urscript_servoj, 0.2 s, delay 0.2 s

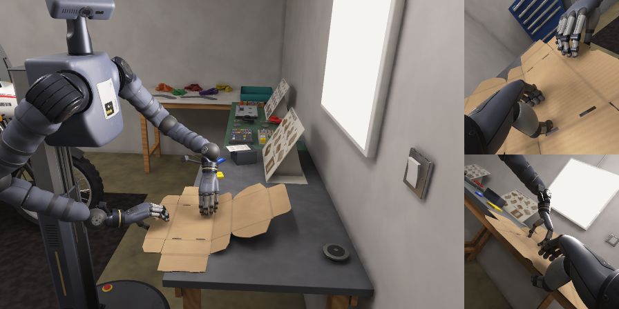R joints -47 0 -14 105 -42 23 26, 261 -37 807, 60 31 -74, 66 34 67, 44, tips 15 17 124, 21 76 125, 4 76 126, -12 77 122, -27 79 110. L joints 30 31 -57 93 69 -60 -50, 421 52 817, 0 0 -100, 1 100 0, 45, tips 15 -16 124, 21 -76 125, 4 -76 125, -12 -77 122, -28 -79 109. Torso joints 796. Base. Camera 541 -1060 1487, -2 93 -37, 100 2 2
servoj([-0.8223, 0.0075, -0.2490, 1.8277, -0.7292, 0.3930, 0.4500]) # right
rq_move(139) # right
set_thumb([0.015, 0.017, 0.124]) # right
set_index([0.021, 0.076, 0.125]) # right
set_middle([0.004, 0.076, 0.126]) # right
set_ring([-0.012, 0.077, 0.122]) # right
set_little([-0.027, 0.079, 0.110]) # right
servoj([0.5179, 0.5346, -1.0025, 1.6198, 1.1966, -1.0418, -0.8761]) # left
rq_move(136) # left
set_thumb([0.015, -0.016, 0.124]) # left
set_index([0.021, -0.076, 0.125]) # left
set_middle([0.004, -0.076, 0.125]) # left
set_ring([-0.012, -0.077, 0.122]) # left
set_little([-0.028, -0.079, 0.109]) # left
set_torso([0.796])
set_base([0.000, 0.000, 0.0000])

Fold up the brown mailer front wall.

servoj([-0.8353, 0.0690, -0.3220, 1.9909, -0.7499, 0.1725, 0.5164]) # right
rq_move(168) # right
set_thumb([0.015, 0.018, 0.124]) # right
servoj([0.5081, 0.5264, -1.0076, 1.5901, 1.2017, -1.0255, -0.9038]) # left
rq_move(146) # left
set_thumb([0.013, -0.023, 0.124]) # left
set_index([0.021, -0.081, 0.125]) # left
set_middle([0.004, -0.077, 0.126]) # left
set_little([-0.027, -0.079, 0.109]) # left
set_base([0.000, 0.000, -0.0004])
